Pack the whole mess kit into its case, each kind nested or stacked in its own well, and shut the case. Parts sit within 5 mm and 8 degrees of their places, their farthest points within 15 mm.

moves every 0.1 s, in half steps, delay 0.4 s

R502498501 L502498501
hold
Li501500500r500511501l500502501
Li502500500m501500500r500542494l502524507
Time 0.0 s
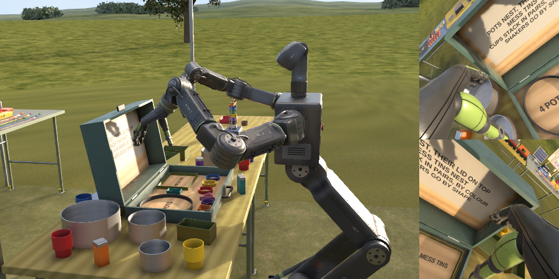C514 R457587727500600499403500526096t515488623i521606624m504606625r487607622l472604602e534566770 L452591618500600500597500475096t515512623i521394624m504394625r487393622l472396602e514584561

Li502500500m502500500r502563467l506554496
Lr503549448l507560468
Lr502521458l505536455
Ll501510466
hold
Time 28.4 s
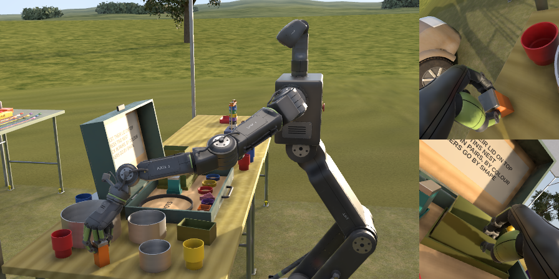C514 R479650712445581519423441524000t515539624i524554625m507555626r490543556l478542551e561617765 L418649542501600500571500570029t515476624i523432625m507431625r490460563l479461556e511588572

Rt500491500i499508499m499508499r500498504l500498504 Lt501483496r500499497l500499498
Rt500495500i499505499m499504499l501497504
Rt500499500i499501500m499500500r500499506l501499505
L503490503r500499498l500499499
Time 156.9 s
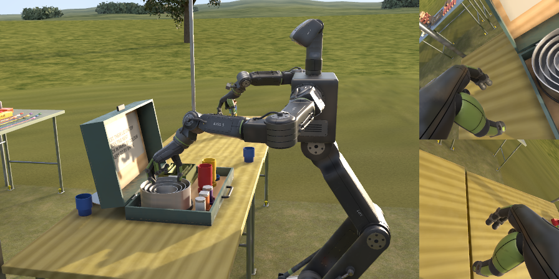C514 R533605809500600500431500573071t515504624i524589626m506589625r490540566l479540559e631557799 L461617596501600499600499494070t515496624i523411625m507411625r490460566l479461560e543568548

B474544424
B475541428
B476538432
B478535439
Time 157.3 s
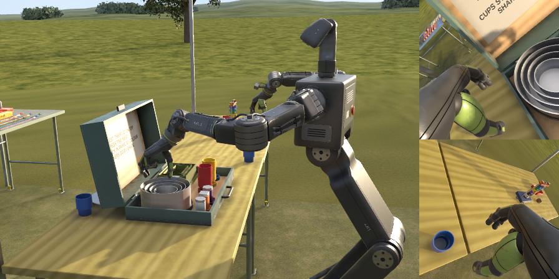C514 R574605799500600500451500587071t515504624i524589626m506589625r490540566l479540559e667557766 L453617611501600499595499469070t515496624i524411625m507411625r490460566l479461560e521568545

B481531446
B483526454
B486521462
B490516471
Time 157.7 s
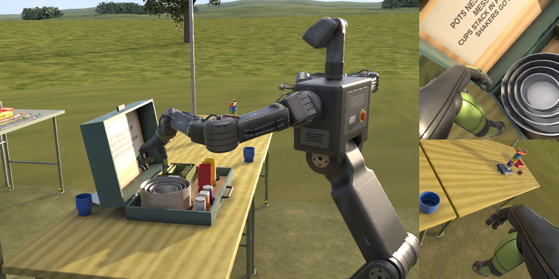C514 R607605784500600500471500596071t515504624i524589626m506589625r490540566l479540559e690557734 L449617626500600499587499450070t515496624i524411625m507411625r490460566l479461560e502568546

B493511481
B497505491
hold
hold
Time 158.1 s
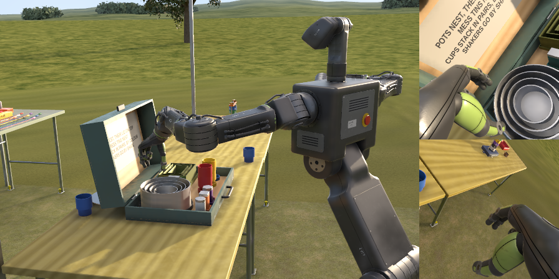C514 R625605771500600500483500599071t515504624i524589626m506589625r490540566l479540559e700557713 L448617634500600499579499439070t515496624i524411625m507411625r490460566l479461560e491568549

hold
hold
hold
hold
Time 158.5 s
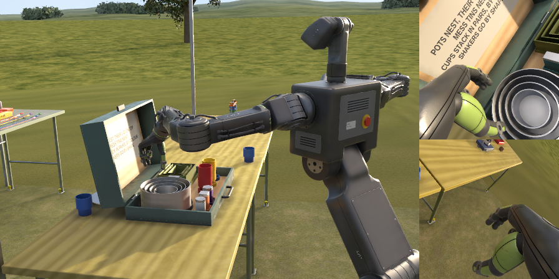C514 R629605768500600500486500599071t515504624i524589626m506589625r490540566l479540559e701557710 L447617637500600499578499437070t515496624i524411625m507411625r490460566l479461560e490568549

hold
hold
L502482499
L501464498
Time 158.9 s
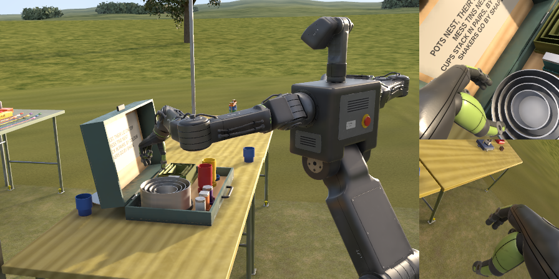C514 R629605769500600500486500599071t515504624i524589626m506589625r490540566l479540559e701557710 L448617637500600499578499437070t515496624i524411625m507411625r490460566l479461560e490568549

L499440498
L499420502502498499500
L494402508504496499500
L488394516506494498500t500494500i500506500m500506500
